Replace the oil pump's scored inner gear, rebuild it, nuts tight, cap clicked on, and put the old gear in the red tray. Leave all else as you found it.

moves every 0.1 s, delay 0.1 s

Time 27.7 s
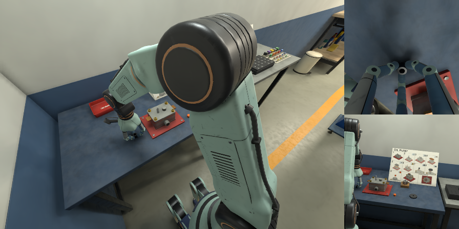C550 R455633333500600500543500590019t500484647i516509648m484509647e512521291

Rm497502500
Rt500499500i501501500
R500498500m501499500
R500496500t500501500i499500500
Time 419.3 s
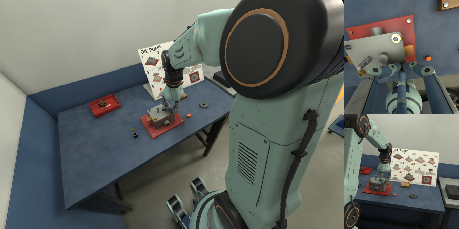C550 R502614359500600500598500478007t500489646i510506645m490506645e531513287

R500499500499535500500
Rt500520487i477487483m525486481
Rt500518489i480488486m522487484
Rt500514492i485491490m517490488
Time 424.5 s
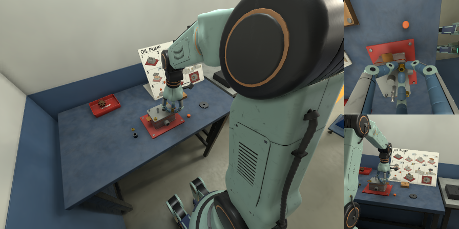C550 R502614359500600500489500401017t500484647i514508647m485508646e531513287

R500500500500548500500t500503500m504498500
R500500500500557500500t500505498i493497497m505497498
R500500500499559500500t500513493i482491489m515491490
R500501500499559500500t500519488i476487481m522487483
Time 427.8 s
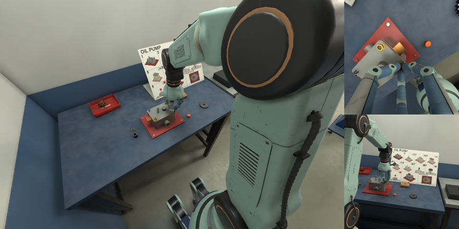C550 R502612359500600501583501444005t500489645i508504644m490505645e531513286

R500491500500440500500t500495500i506504501
R500494500500441500500t500497500m498502501
R500498500501441500500t500498500i503502501
R500500501501440500500m499501501
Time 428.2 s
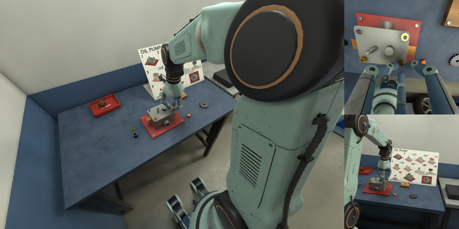C550 R502609359500600500596500528017t500483646i514508646m485508646e532512285

R500500500500441500500i501501501
R500500500500441500500
R500500500500440500500
R500500500501441500500
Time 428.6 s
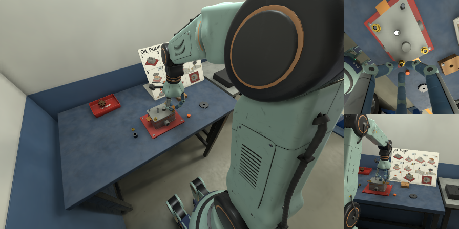C550 R502609359500600500538500593020t500482646i516509647m484509647e532512285

R500500500501441500500
R500500500500440500500
R500500500500440500500
R500500500500441500500
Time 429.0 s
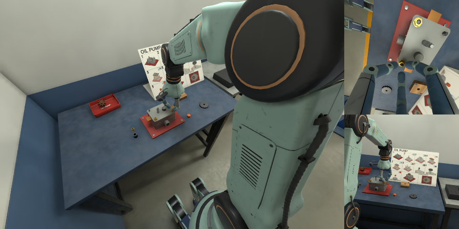C550 R502609359500600500451500587020t500482646i516509647m484509647e532512285

R500500500501441500500
R500500500501441500500
R500500500501441500500
R500500500500441500500
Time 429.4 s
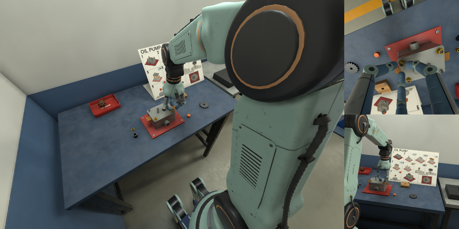C550 R502609359500600500401500516020t500482646i516509647m484509647e532512285

R500501500500441500500
R500506500501440500500
R500510500501441500500
R500511500501441500500
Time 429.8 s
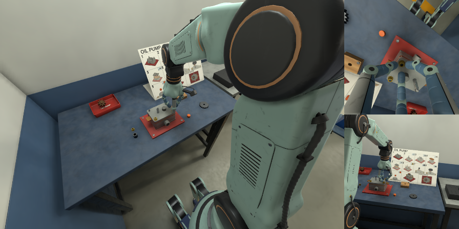C550 R502610359500600500425500433020t500482646i516509647m484509647e532512286

R500510500501445500500
R500506500500466500500
R500502500500487500500
hold
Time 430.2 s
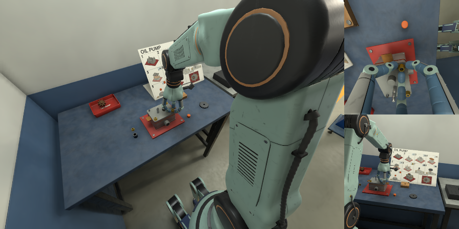C550 R502614359500600500490500401020t500482646i516509647m484509647e531513287

hold
R500500500500503500500t500504501i495497500m505498500
R500500500500508500500
R500500500500527500500t500505500i495497500m505497500
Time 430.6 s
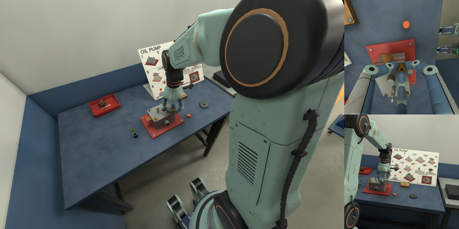C550 R502614359500600500491500400020t500482646i516509647m485509647e531513287

R500500500500548500500t500504498i493496497m506496497
R500500500499557500500t500505497i492495495m508495495
R500500500499558500500t500508496i490495494m510493494
R500500500499559500500t500509496i490495494m510493494
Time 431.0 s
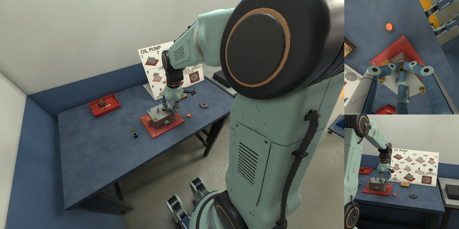C550 R502614359500600500436500424010t500487646i511506646m489507647e531513287

R500499500500560500500i489494494m511492494
R500499500500560500500t500509496i488494494m512492493
R500499500499559500500t500510495i487493492m513491492
R501499500499558500500t500511495i486493492m514490491
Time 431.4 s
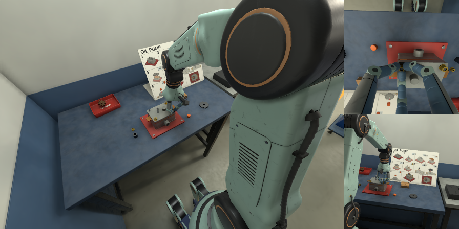C550 R502614359500600501400500492009t500488646i511506646m490507646e531513287

R501499500499559500500t500512494i485492491m515490490
R500499500499559500500t500512494i483491490m516489490
R500499500499559500500t500513493i482491489m517488489
R500499500500560500500t500514493i481490488m518488488
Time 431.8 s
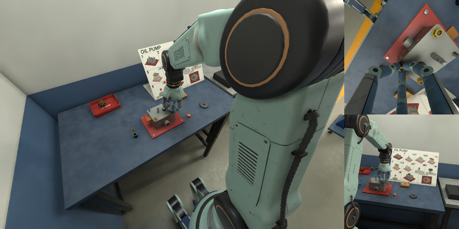C550 R502614359500600500438500579008t500488646i510506646m490507646e531513287

R501499500500559500500
R501499500500559500500t500513493i483491489m516489489
R500499500499558500500i483492490m515489490
R500499500499559500500t500512494i484493491m514490491
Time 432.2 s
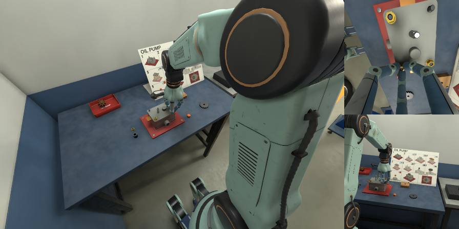C550 R502614359500600500523500597008t500488646i511505646m491506646e531513287

R501499500500559500500t500511494i485493491
R500499500500560500500m514491491
R500499500500558500500i486493492m513491492
R500499500500559500500
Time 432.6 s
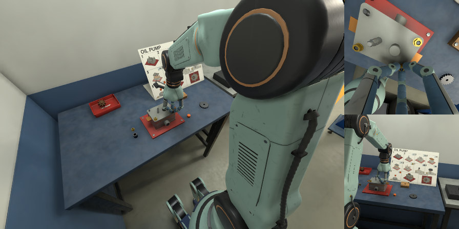C550 R502614359500600500590500543008t500488646i510506646m490506646e531513287

R500499500500559500500
R500499500499559500500
R500499500499555500500
R500499500500534500500t500511495
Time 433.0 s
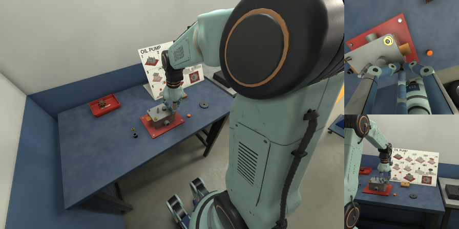C550 R502614359500600500590500457008t500488646i510506646m490506646e531513287

hold
R500499500500502500500t500509495i489495494m510492493
Rt500507497i491496496m508493495
Ri492497496
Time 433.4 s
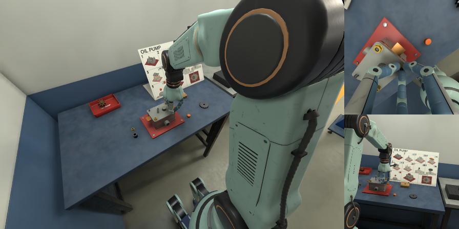C550 R502614359500600500573500432008t500488646i510506646m490507646e531513287

Rm508493495
Rm508494495
R500498500t500503498i496498498m504497498
R500496500t500499500i500499500m501500500
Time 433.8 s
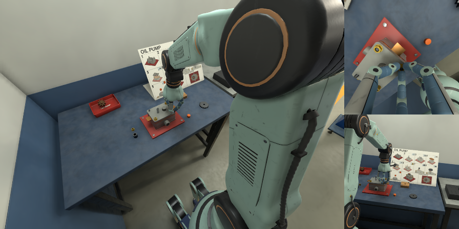C550 R502614359500600500573500432009t500488647i511506647m489506647e531513287

R500494500500487500500t500498500i502501500m498501500
R500493500501463500500t500496500i503502500m497502500
R500493500501446500500t500495500i505503500m495502500
R500491500500441500500m496502500
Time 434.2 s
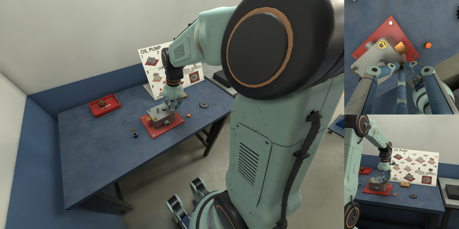C550 R502612359500600500588500452013t500485647i512507647m488508647e531513286

R500492500500440500500
R500496500500441500500
R500499500501441500500
R500500500501440500500
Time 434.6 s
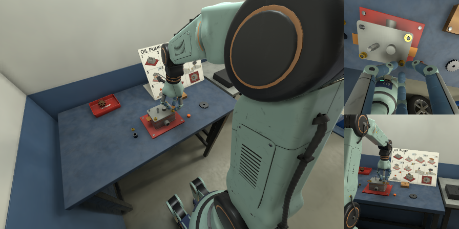C550 R502609359500600500592500538021t500482647i516509647m484509647e532512285

R500500500500440500500
R500500500500441500500
R500500500500441500500
R500500500500441500500
